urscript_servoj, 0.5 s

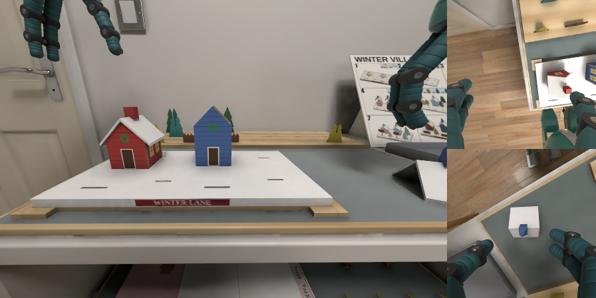R joints 115 81 -67 125 105 -98 -4, 414 -224 111, -2 -10 -99, 24 97 -10, 75, tips 0 -47 146, 12 46 147, -12 46 147. L joints 129 98 -72 114 -65 104 -41, 423 320 211, 0 0 -100, 0 -100 0, 126, tips 0 75 145, 12 -74 147, -12 -74 147. Torso joints 355. Base. Head 11 17. Camera 183 18 122, 94 19 -29, 20 -98 0
servoj([2.0039, 1.4076, -1.1727, 2.1819, 1.8332, -1.7185, -0.0744]) # right
rq_move(103) # right
set_thumb([0.000, -0.047, 0.146]) # right
set_index([0.012, 0.046, 0.147]) # right
set_middle([-0.012, 0.046, 0.147]) # right
servoj([2.2462, 1.7076, -1.2602, 1.9856, -1.1326, 1.8206, -0.7240]) # left
rq_move(0) # left
set_thumb([0.000, 0.075, 0.145]) # left
set_index([0.012, -0.074, 0.147]) # left
set_middle([-0.012, -0.074, 0.147]) # left
set_torso([0.355])
set_base([0.000, 0.000, 0.0000])
set_head([0.1996, 0.2986])

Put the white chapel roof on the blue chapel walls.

servoj([1.9659, 1.4110, -1.1841, 2.2075, 1.7999, -1.6856, -0.0654]) # right
rq_move(102) # right
set_thumb([0.000, -0.047, 0.145]) # right
set_base([0.000, 0.000, 0.0002])
